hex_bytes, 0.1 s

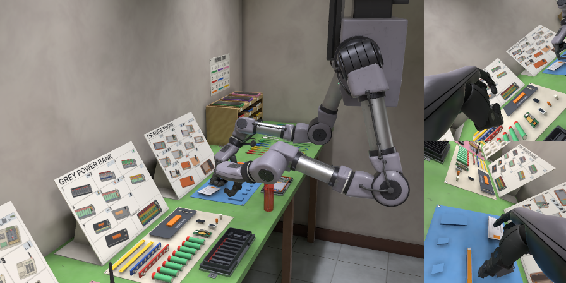R 44 701 1750, 0 100 0, -85 0 -53, 62, tips 15 -6 125, 25 98 126, 5 44 74, -11 40 66, -27 38 59. L 15 555 1285, -39 87 31, 68 50 -54, 10, tips 16 -29 108, 22 -64 110, 5 -43 74, -11 -40 66, -27 -37 59. Base. Camera 758, -1 30 96, 100 2 0

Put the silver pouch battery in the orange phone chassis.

7CB8A27F37FF8037285BB800800800800800800800800800800800800800800800800800800800800800E3D800800800800800800800800800800800800800800800800800800
